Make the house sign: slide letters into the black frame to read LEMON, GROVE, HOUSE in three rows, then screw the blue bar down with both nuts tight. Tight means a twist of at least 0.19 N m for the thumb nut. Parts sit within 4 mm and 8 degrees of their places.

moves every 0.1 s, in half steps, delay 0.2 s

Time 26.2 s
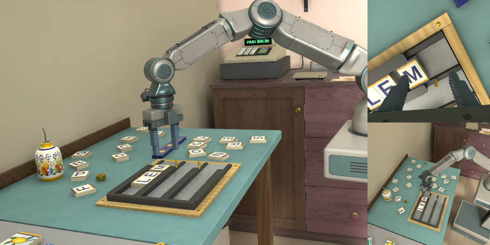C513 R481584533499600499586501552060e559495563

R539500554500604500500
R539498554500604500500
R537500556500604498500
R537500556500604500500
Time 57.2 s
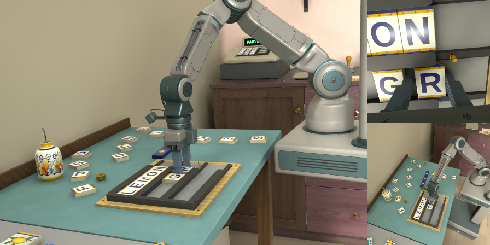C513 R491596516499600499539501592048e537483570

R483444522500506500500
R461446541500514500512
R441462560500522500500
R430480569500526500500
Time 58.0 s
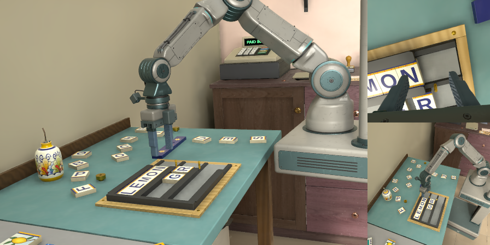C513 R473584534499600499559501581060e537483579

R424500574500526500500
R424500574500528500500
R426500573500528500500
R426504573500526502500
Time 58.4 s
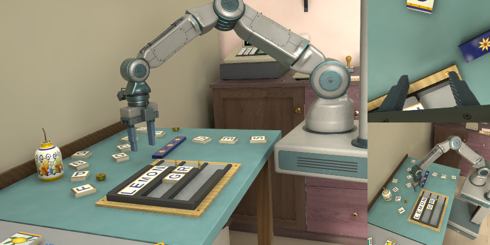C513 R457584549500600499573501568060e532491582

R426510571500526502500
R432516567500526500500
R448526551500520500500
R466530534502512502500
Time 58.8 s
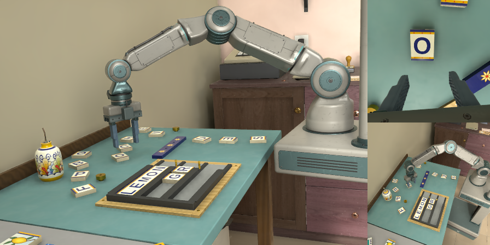C513 R444585562499600499583501555060e527499584

R486520516
hold
R500500500500500500500
hold
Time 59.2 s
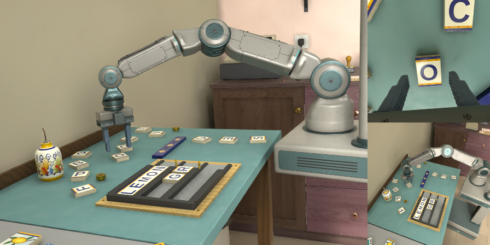C513 R438590568499600500587501549060e522508584

hold
hold
R500520500
R500538500
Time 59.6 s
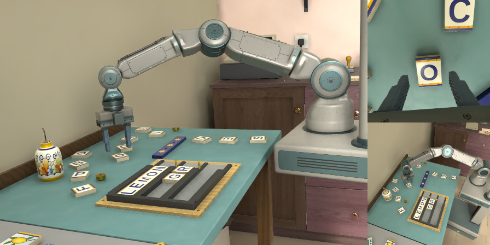C513 R438590568499600500587501549060e522509584

R500546500
R500534500
hold
R500506500
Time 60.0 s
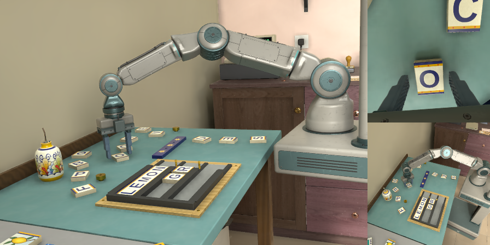C513 R438597568499600500587501549060e521512584

hold
R500500500500500500460
R500500500500500500460
R500500500500500500460
R500500500500500500490
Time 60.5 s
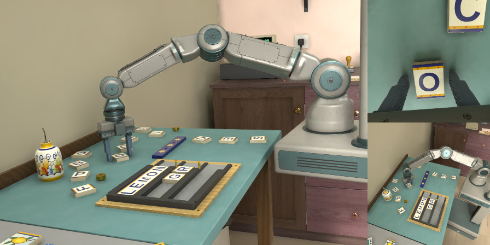C513 R438598568499600500587501549042e521512584

R500488502500500500490
R500468502500500500490
R513446492500496500500
R536436478500488500500
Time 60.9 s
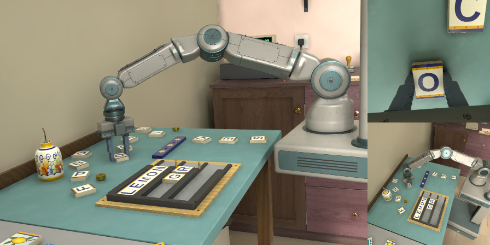C513 R438597568499600500587501549041e521511584

R562442460500480500500
R583462450500474500500
R593482440500470498500
R597494438500470498500
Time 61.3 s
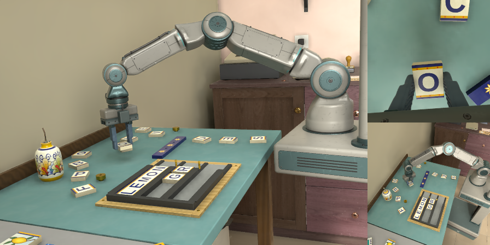C513 R446586563499600500582501557041e529496585

R597498438498470498500
R597500440498468500500
R595500440500468500500
R595500438500468498500
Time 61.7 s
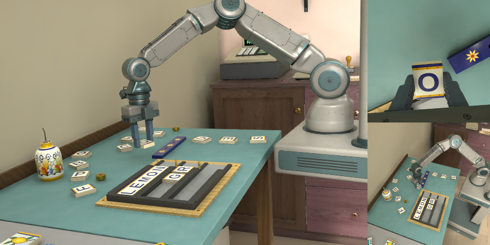C513 R463584552499600499570501571041e536486585

R595502438500470498500
R595504440500470498500
R584510447500474500500
R565518458500478500500
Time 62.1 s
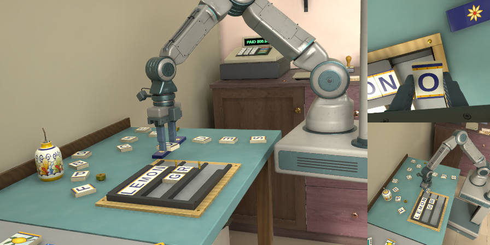C513 R485585538499600499551501586041e545475581

R539518475500488500500
R517510490500494498500
hold
hold
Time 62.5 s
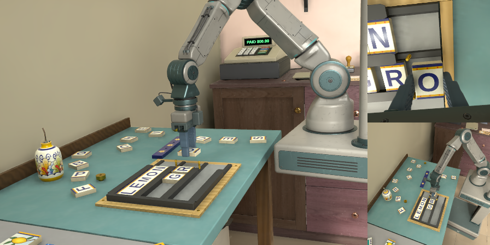C513 R496588531499600499539501592041e547473578

R500522500
R500540500
R500546500
R500532500
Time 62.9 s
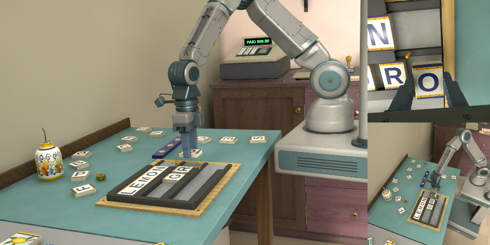C513 R497590531500600499539501592041e545475578

R499518494498500502500
R495508489500500502510
R488502471500500500508
R481502456
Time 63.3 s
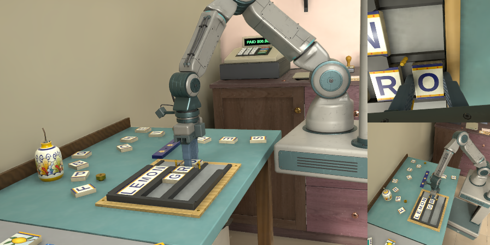C513 R496596530499600499539502592041e542478577

R475500445
R475500441
R482498454
R489498473
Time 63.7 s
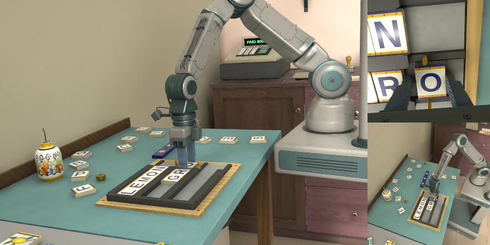C513 R493596521500600499539501592049e538482571

R495498491
hold
hold
hold
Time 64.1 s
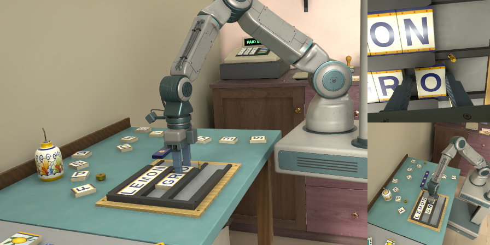C513 R491596516500600499539501592049e537483569

R502500502
R502490502
R502470504
R497450523500514502500
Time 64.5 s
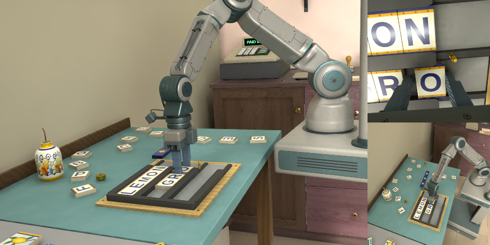C513 R491596516500600499539501592049e537483569

R489442556500540500500
R479452591500566500511
R474472616500582500500
R471488628500590500500
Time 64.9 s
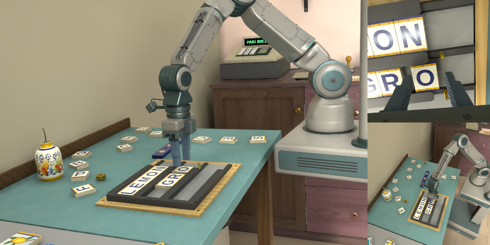C513 R489586523499600499554501584051e544476574

R472496632500594500500
R472500632500596500500
R472500630500594500500
R470500631500594500500
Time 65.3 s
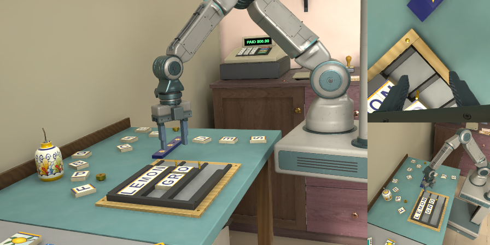C513 R483584548499600499593501536060e548473581

R472500632500594500500
R472500632500594500500
R472500632500594500500
R472500630500594500500
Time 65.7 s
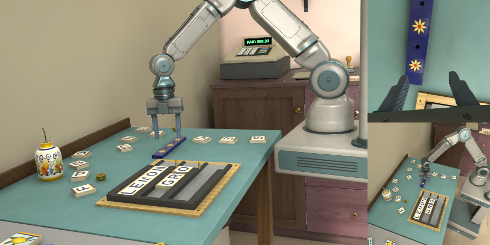C513 R477584575499600499596501471060e549474587

R472502630502594500500
R472500630502594500500
R472500630500594500500
R472502630500594500500
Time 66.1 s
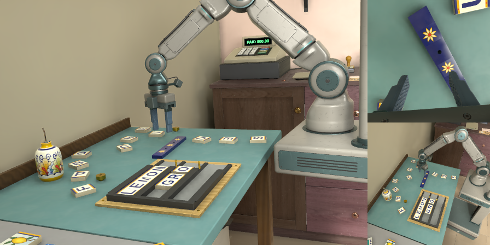C513 R471584601499600500558501419060e545479593

R472510630500592500500
R477520610502578500500
R483532579502556500500
R491530541500532502500
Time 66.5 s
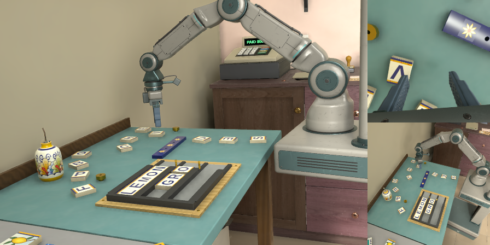C513 R466585624499600500505500400060e541486599

R496518517500514502500
hold
hold
hold
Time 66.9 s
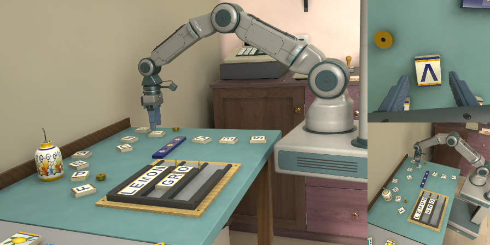C513 R463590636499600500477500403060e537494603

R500518498
R500536498
R500544498
R500534500
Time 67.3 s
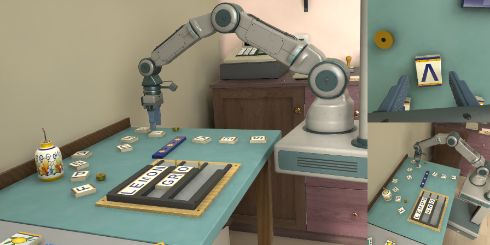C513 R463592635499600500477500403060e536495603

R500520500
hold
hold
R500498500500500500460
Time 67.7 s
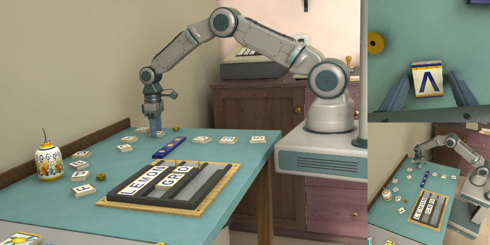C513 R463598635499600500477500403060e535497603

R500498500500500500460
R500498500500500500460
R502500500500500500490
R502496500500500500490
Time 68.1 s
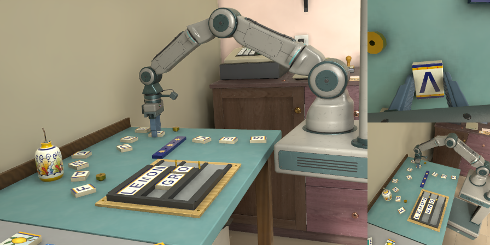C513 R463598635499600500477500403041e535497603

R500478502500500500490
R500456496
R509440473
R519438441500502500500
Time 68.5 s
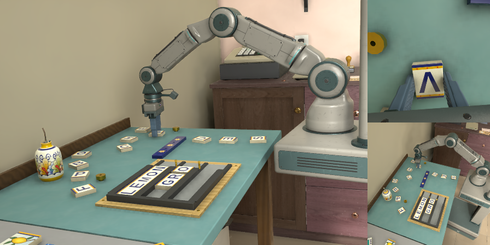C513 R463596635499600500477500403041e536495603

R528452412500504500500
R534472395500506498500
R535492387500506498500
R534498385
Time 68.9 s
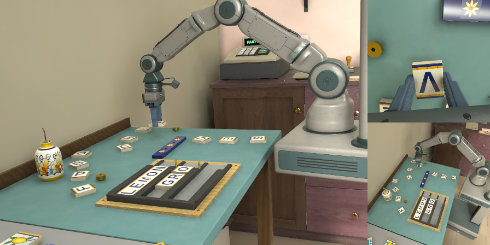C513 R467585623498600501475500403041e542483594

R536500385498504500500
R536498385498506500500
R534500385500506500500
R534500385500506498500
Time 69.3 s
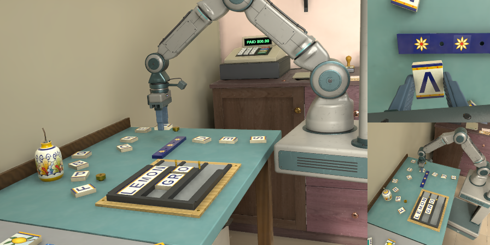C513 R473585602499600501473500404041e545476585

R534500385500506498500
R535498387500506500500
R537500387500504500500
R537500387498504500500
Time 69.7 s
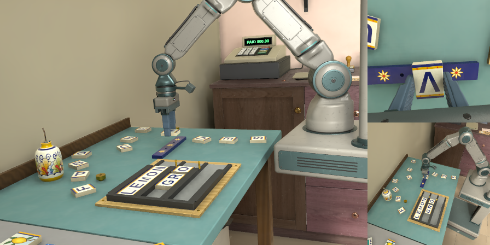C513 R482585576499600500468500405041e551469571

R535500387498506500500
R534500385500506500500
R534502385500506500500
R533506389
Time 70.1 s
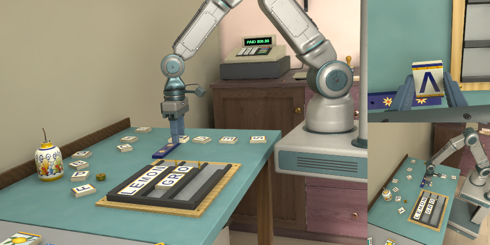C513 R489585554499600500464500407041e556467561

R528514412498504500500
R521520437
R510516469
hold
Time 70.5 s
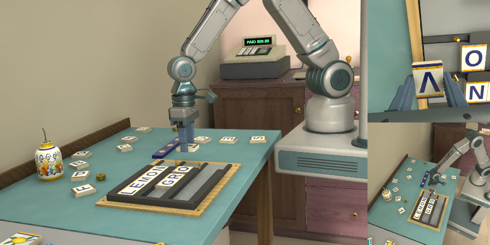C513 R496586533499600500462499408041e557467553

R500500500
hold
hold
R500520502502502498500
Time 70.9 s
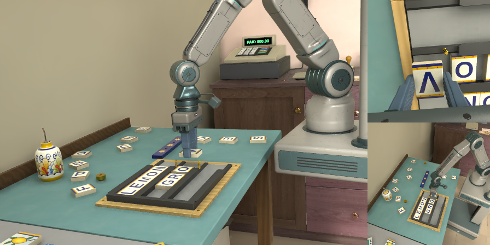C513 R496588531499600499462499408041e557467552

R500538502
R500546500
R500534498
R500518496
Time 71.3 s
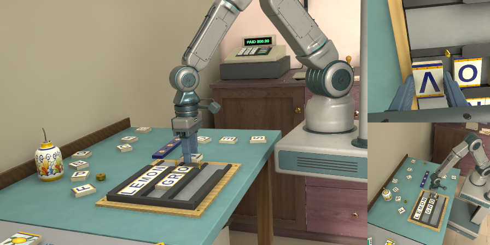C513 R496594531500600500461500408041e553470551

R495508489500500502510
R488502471500500500508
R483500456
R475500443
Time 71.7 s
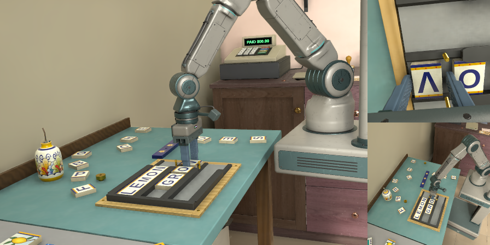C513 R495596528499600500461500408050e551472549

R473498441
R481498456
R489498473
hold
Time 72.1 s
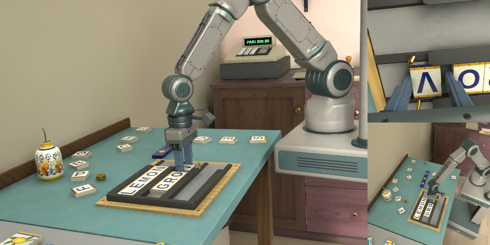C513 R491596517500600500461500408049e549476543

hold
hold
R500480502
R503458508
R516444528
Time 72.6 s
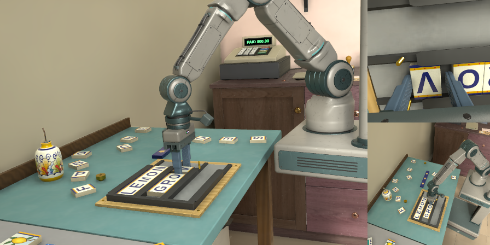C513 R490596516500600500461500408049e548476543

R529448553500500500511
R539462576
R547478589
R550492595
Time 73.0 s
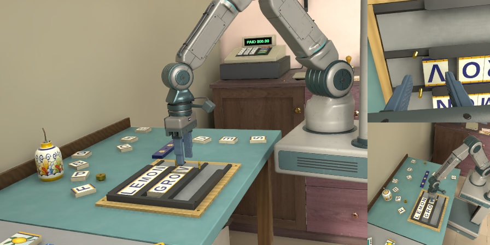C513 R494586523499600500461500408060e557468550

R550498597
R550500597
R550500597
R550500595
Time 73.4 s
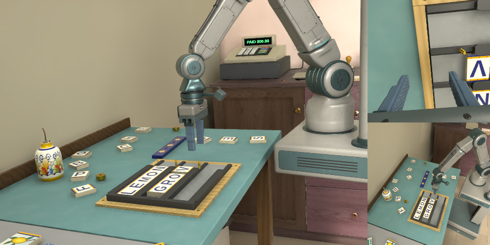C513 R503584542499600500461500408060e564461559

R548500595
R550500595
R550500595500502500500
R550500595
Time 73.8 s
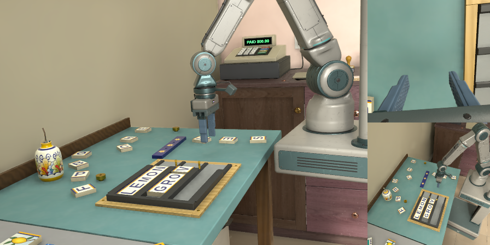C513 R513584562499600500461500408060e571458566

R550502595
R550508595
R547516589
R535524568
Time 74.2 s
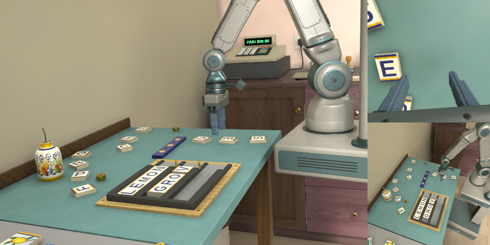C513 R523585581499600500460500408060e577456573

R523530542
R510522519
hold
hold
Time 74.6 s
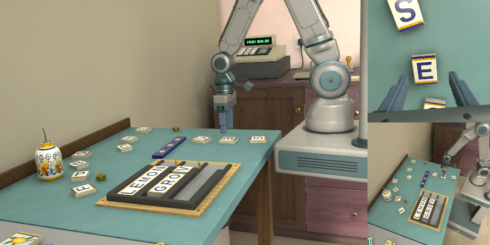C513 R529590593499600500460500408060e575457578

hold
hold
R498520500
R498538500
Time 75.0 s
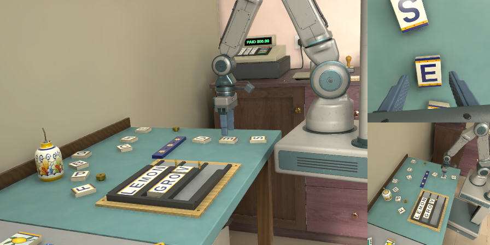C513 R529590594499600501460500408060e575457578

R500544500
R500534500
R502518500
hold
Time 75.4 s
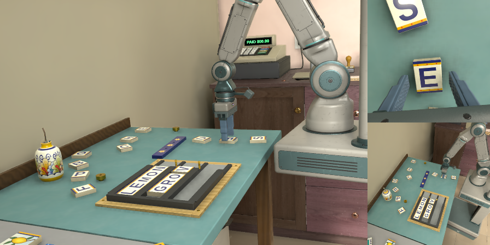C513 R529597594500600500460500408060e568460580

hold
R500500500500500500460
R500500500500500500460
R498500500500500500460
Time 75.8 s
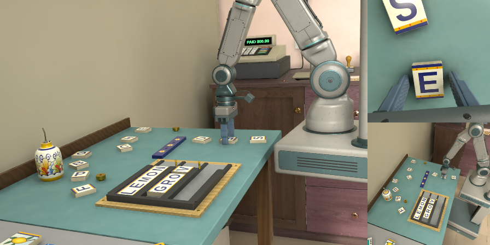C513 R529598594499600500460500408060e567461580

R500498500500500500490
R500500500500500500490
R500500500500500500490
hold
hold
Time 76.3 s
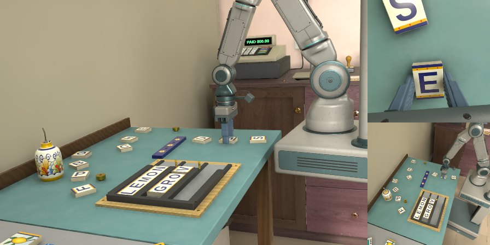C513 R529598594500600500460500408041e567461580

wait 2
R500478500
R500456498500496500500
R492436483500474500500
R482436464500446500500
R469452445500422500500
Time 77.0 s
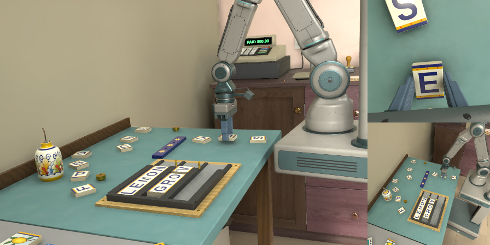C513 R529593593499600501462500407041e574457578

R466476436500408500500
R464494432500400500500
R464500432500400500500
R462500432498400500500
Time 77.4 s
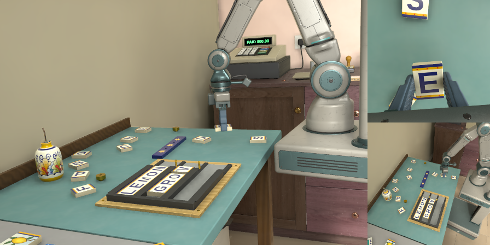C513 R523584582499600501516501401041e577456575

R464500432500400500500
R464500434500400500500
R464500432500402500500
R464500432500402500500
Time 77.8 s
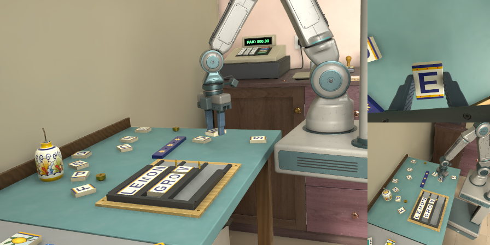C513 R516584568499600500576501435041e572458574

R464500432498400500500
R464500432498400500500
R464500434500400500500
R464500432500400500500
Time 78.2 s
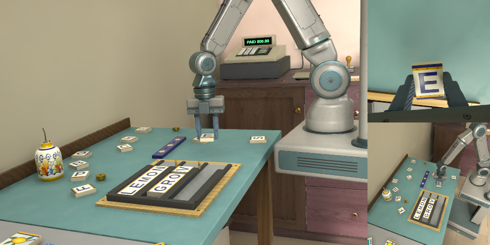C513 R509584554499600499600501499041e565461575

R464500432500400500500
R464504434500402500500
R466508436498408500500
R472514449498426500500
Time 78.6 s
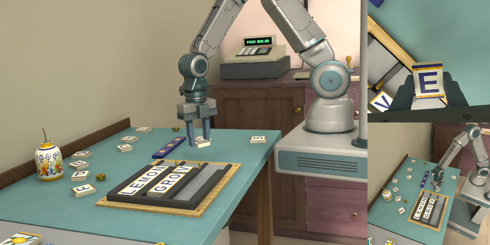C513 R501584540499600500578501563041e556467576

R480520464498448502500
R490516483500472502500
hold
R502500500
